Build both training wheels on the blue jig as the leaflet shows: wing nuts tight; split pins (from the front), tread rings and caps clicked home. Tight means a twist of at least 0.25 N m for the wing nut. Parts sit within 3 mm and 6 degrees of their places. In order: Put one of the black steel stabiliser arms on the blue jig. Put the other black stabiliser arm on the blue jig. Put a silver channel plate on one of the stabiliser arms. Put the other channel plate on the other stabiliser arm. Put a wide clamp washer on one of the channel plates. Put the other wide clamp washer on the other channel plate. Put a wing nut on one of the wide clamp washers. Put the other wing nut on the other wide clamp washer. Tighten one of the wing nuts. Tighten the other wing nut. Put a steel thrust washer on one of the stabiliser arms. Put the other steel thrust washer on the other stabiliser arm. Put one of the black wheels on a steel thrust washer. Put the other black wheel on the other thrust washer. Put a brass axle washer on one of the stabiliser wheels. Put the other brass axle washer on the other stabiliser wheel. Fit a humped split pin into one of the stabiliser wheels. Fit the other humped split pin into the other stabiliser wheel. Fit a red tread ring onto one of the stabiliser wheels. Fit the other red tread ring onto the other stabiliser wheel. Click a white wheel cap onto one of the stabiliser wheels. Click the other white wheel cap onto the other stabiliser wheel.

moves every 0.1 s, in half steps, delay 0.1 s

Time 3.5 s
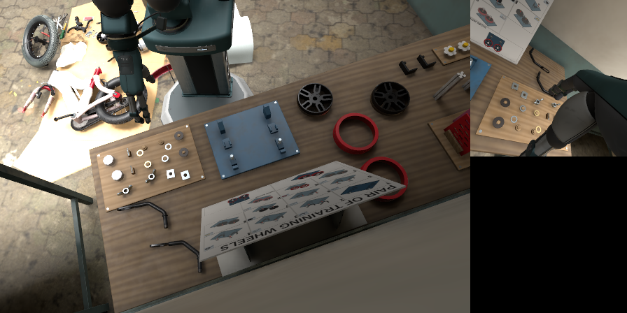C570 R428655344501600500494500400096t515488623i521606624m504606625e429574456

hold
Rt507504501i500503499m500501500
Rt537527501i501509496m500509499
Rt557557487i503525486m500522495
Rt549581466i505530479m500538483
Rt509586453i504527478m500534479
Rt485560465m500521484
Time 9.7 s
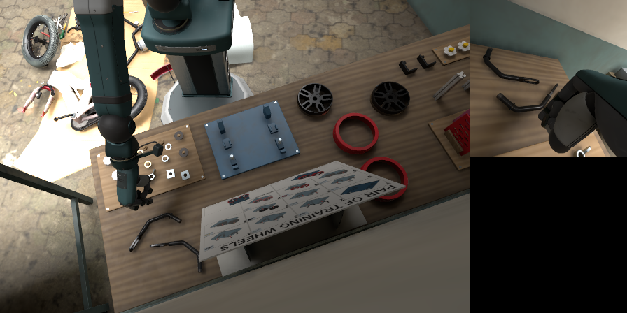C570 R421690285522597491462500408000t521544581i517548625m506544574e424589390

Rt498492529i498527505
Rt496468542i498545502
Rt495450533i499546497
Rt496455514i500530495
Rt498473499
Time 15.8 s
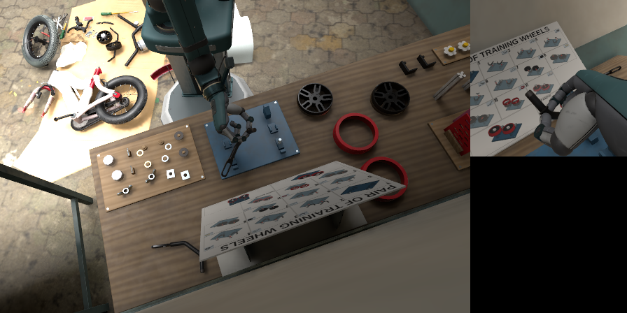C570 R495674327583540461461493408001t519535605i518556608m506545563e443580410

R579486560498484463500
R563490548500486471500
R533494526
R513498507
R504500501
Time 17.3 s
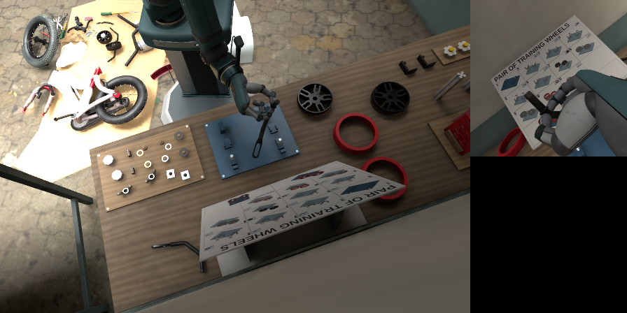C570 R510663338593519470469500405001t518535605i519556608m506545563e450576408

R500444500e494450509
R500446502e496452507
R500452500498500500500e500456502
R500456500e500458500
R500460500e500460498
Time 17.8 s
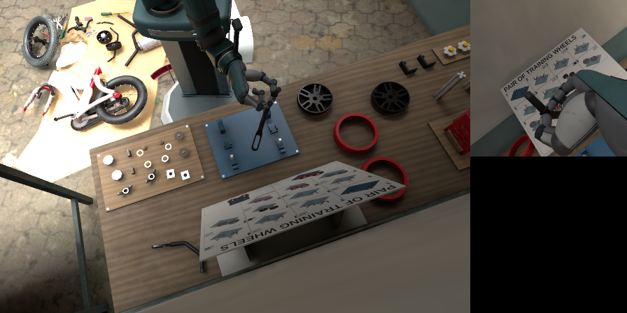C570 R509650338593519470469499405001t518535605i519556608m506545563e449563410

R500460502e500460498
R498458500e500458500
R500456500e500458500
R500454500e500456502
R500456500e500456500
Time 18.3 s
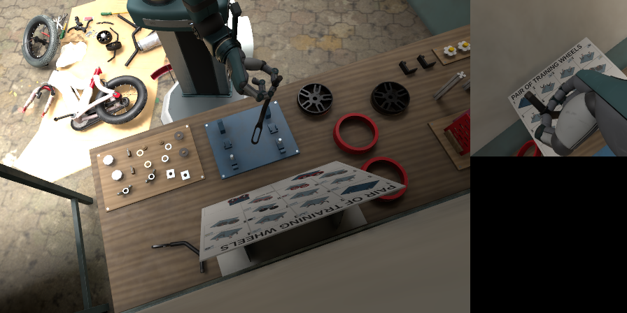C570 R510639338593519470469499405001t518535605i519556608m506545563e449552409

R498456500e500456500
R498458500e500456500
R500458500e500458500
R500460500e500460498
R500458500e500458502
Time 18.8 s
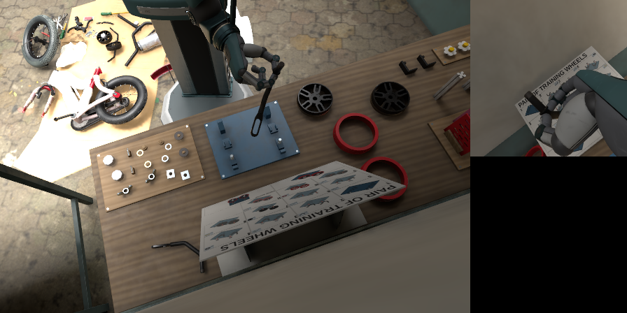C570 R509628338593519470469499405001t518535605i519556608m506545563e449541409

R500458500e500458502
R500460502e500460500
R500460500e500458500
R500458500e500458500
R498456500e500458500
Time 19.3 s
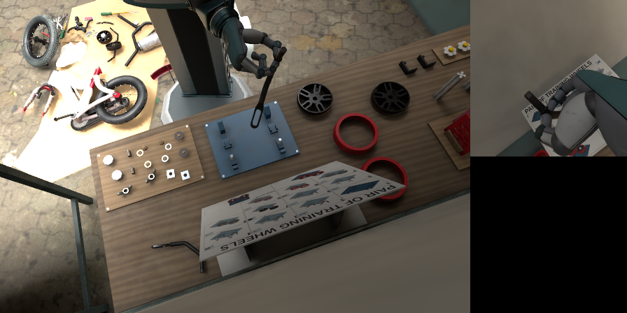C570 R510618338593519470469499405001t518535605i519556608m506545563e449531409

R498456502e500456500
R500458500e500458498
R500458500t500510497i503486490e500458500
R500460500e500458500
R500458500e500458500
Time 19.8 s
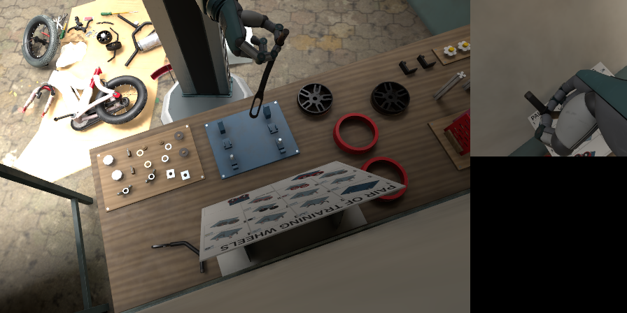C570 R509607338593519470469499405001t518534606i519556608m506545563e449520409

R500460500e503460497
R500468500e506462491
R500478500e506474491
R500488500e503486497
hold
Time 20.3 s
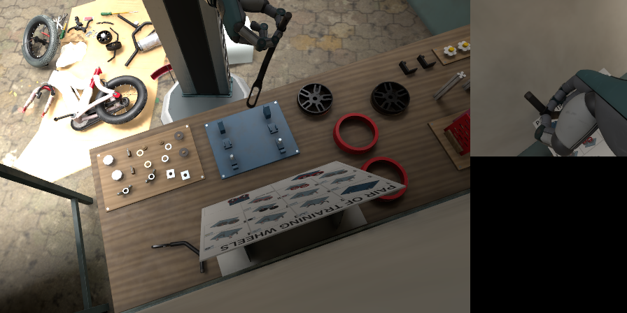C570 R510599338593519470469499405001t518534606i519556608m506545563e450510408

hold
hold
hold
hold
B500500496
B500500489
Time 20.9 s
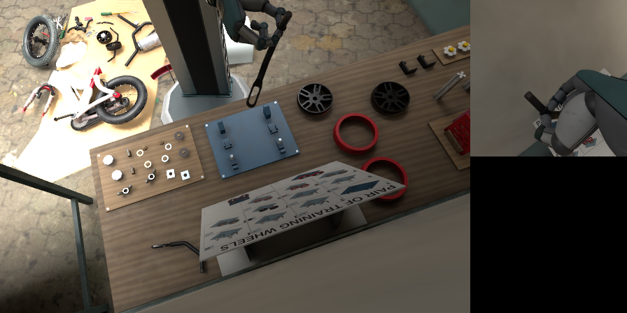C570 R510598338593519470469499405001t518534606i519556608m506545563e450510408

R498498500 B500500478
B500500468
R496498499 B500500458
B500500449
B500500441
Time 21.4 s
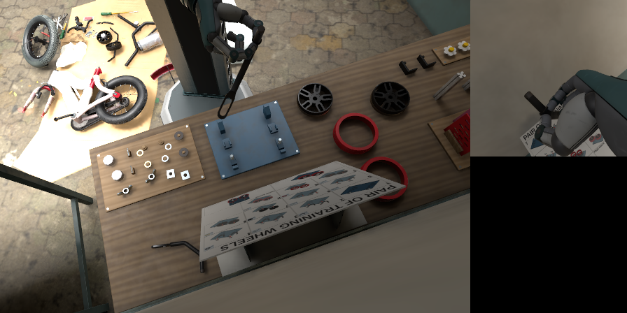C570 R496598330590519460459499409001t518534606i519556608m506545563e446510406

R498500500 B500500435
B500500429
R498500500500500500500 B500500424
R498498500 B500500420
B500500417
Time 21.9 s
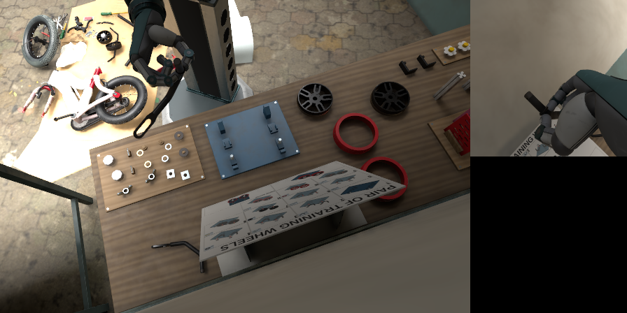C570 R463599317577519439438499422001t518534606i519556608m506545563e434510403

B500500416
B500500416
B500500417
B500500419
B500500423
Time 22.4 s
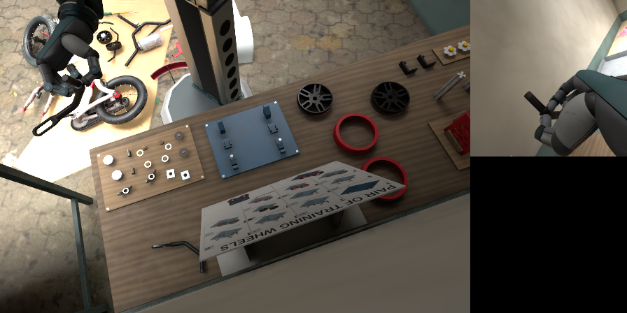C570 R420598313555519419417499444001t518534606i519556608m506545563e418510404

B500500428
B500500434
B500500440
B500500448
B500500457
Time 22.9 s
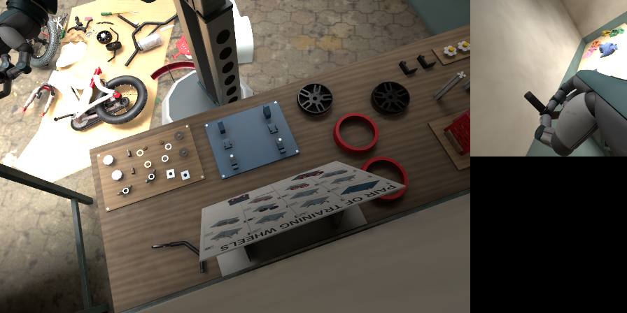C570 R386598320533519408406499466001t518534606i519556608m506545563e406510409

B500500466
R501500499 B500500476
B500500486
R503498500 B503500495
B512500500
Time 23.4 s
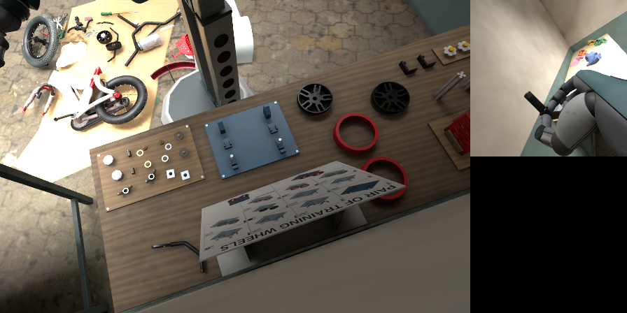C570 R373599324525519405403499475001t518534606i519556608m506545563e401510412

B527500501
B543500500
B553500500
B557500500
B555500500
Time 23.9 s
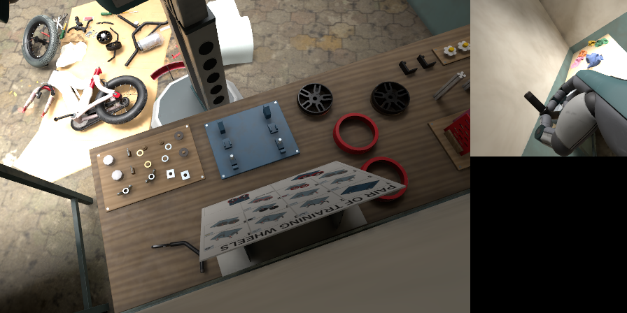C570 R356598315525519405403500475001t518534606i519556608m506545563e387510404

B548500500
B536500500
B520500500
B506500504
B500500516
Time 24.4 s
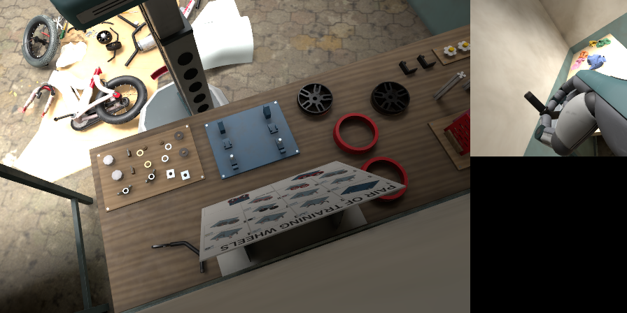C570 R340599305525519405403500475001t518534606i519556608m506545563e368510394

R503498503 B499500532
R499500499 B500500547
B500500559
R503498500 B500500568
R504498502500500500500 B499500573
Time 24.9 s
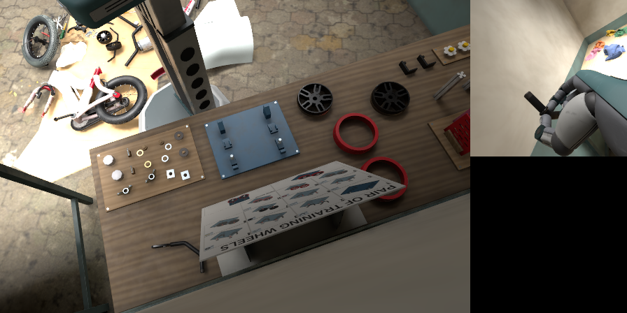C570 R361598299539519410408499460001t518534606i519556608m506545563e374510390

B500500574
R500500500 B500500572
B500500566
B500500556
R499498503 B500500544
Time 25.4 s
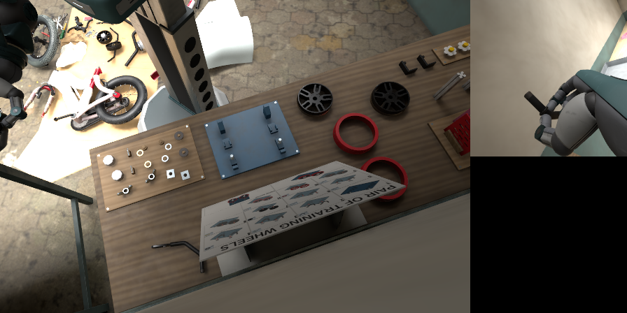C570 R397598295561519423421500438001t518534606i519556608m506545563e386510386

B500500529
B500500513
R496500499
hold
hold
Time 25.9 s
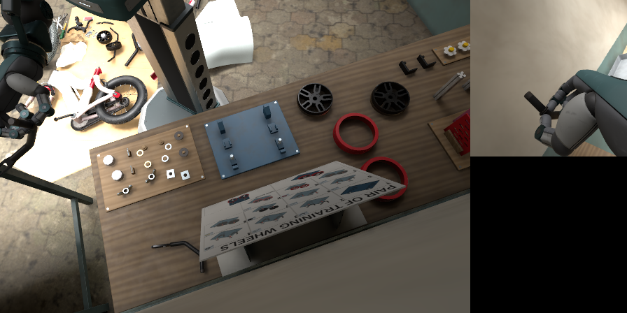C570 R407598295566519427426500433001t518534606i519556608m506545563e391510385

hold
E501500
E515500
E543500
E578500
E609500
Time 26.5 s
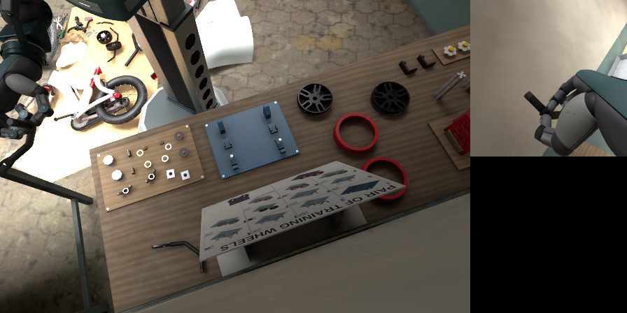C570 R407598295565519427426500433001t518534606i519556608m506545563e391510385

E628500
E631500
E616500
Rt500510496i503486489 E586500
hold
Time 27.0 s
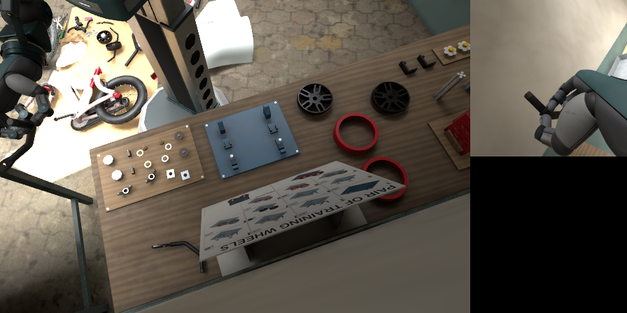C570 R407598295565519427426500433001t518534606i519556608m506545563e391510385

hold
hold
hold
hold
hold
hold
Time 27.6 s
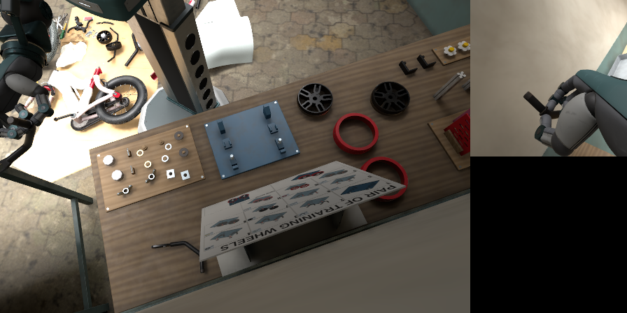C570 R407598295565519427426500433001t518534606i519556608m506545563e391510385

R531526518498492499500
R565552535497484498500
R582564542495480497500
R583564543495480497500
R582564550495478497500
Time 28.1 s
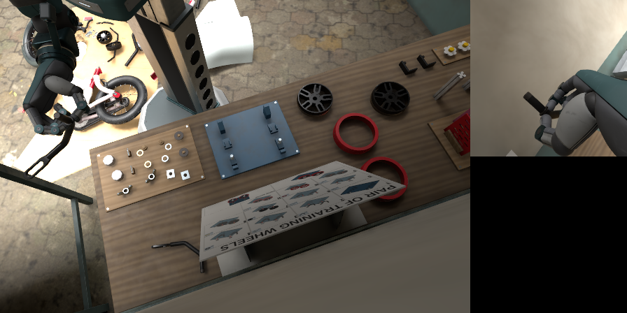C570 R419608302573516434433499426001t518534606i519556608m506545563e396515377

R583564552493478496500
R585564549494478494500
R588564539496478495500
R590562529495478497500
R594560524495478497500
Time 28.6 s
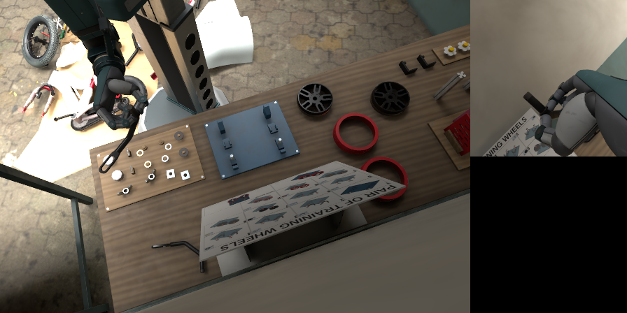C570 R441625313585511448448497415001t518534606i519556608m506545563e411533361

R594560529496478495500
R589562537498478496500
R581562551498478496500
R573560562498478496500
R567560568496478495500
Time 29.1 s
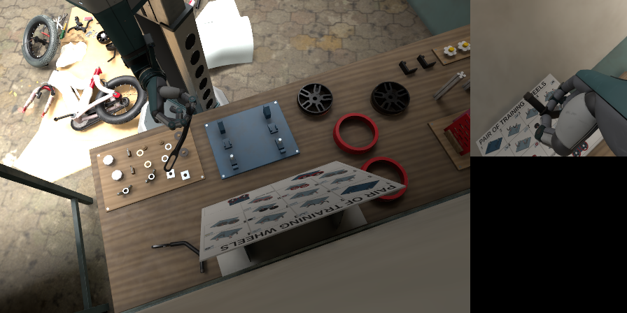C570 R464641323594506466466496406001t518534606i519556608m506545563e429552357

R565562567496478495500
R571564561499478495500
R577562554499478495500
R582562550499478495500
R583562548498478496500
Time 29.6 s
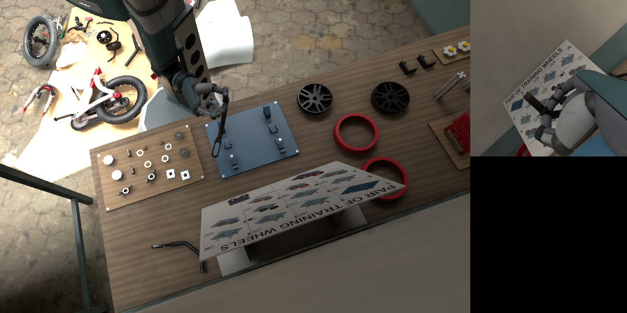C570 R483657339599500484484495401001t518534606i519556607m506545563e445573363

R583564548498480496500
R581564547498480496500
R576566544499482495500
R568564539499484497500
R541542526498490499500
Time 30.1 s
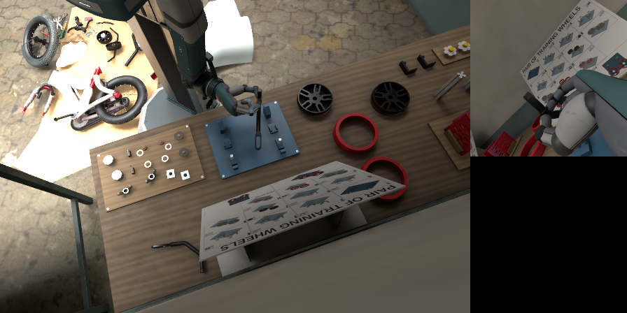C570 R504674351600495502502493400001t518534606i519556607m506545563e456592373

R515516511500496500500
R502500501
hold
hold
hold
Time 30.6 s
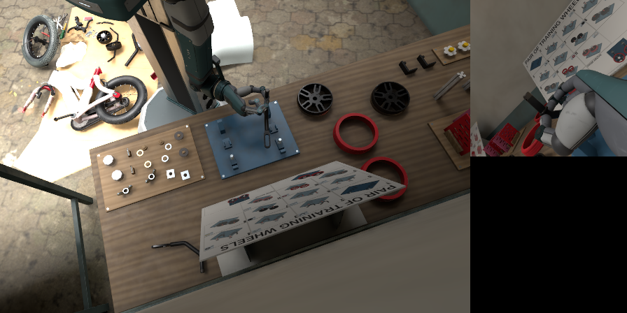C570 R507678353600494505504493400001t518534606i519556607m506545563e458598377

R515502506498498499500
R530508512499494497500
R538510515500492496500
R534510513500494496500t502510496
R521504508499496497500
